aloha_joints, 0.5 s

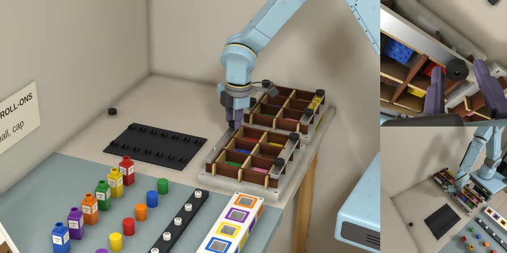R joints 1 31 13 115 -23 41 -46, 509 74 80, 0 0 -100, 83 -55 0, 34. Torso joints 455. Camera -123 1366 855, 45 -75 -48, -86 -52 1
[0.014, 0.542, 0.234, 2.007, -0.395, 0.711, -0.808, 0.47, 0.455]

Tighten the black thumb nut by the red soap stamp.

[0.267, 0.586, 0.524, 2.012, -0.671, 0.775, -1.778, 0.47, 0.455]
